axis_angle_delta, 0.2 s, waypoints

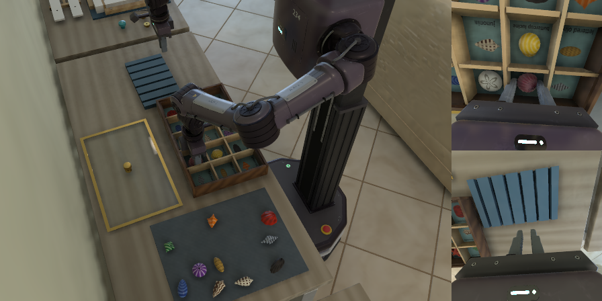R 410 -423 132, 0 0 -100, 0 -100 0, 16. L 449 35 25, 0 0 -100, 2 100 0, 43. Base. Camera 687 898 1198, -23 -57 -79, -93 37 0

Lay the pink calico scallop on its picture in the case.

right position: 0.0 0.0 0.0
left position: 0.0 0.0 -0.1; rotation: -0.30 -0.84 -0.45 0.1; gripper: 4.9
base: 0.0 0.0 0.0
